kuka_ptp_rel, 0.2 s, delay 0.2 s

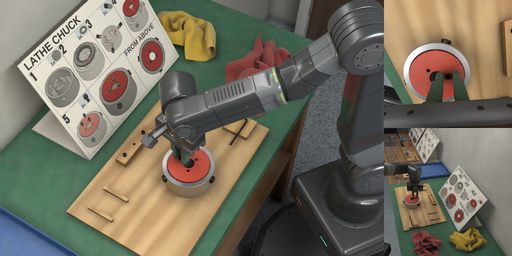R joints 16 23 88 0 69 139, 466 -181 83, 0 0 -100, 43 -90 0, 16. Torso joints 347. Camera 715 489 1147, -23 -55 -80, -92 39 -1

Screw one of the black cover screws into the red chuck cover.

PTP_REL {A1 0.01, A2 0.03, A3 -0.06, A4 0.01, A5 0.11, A6 -25.47}
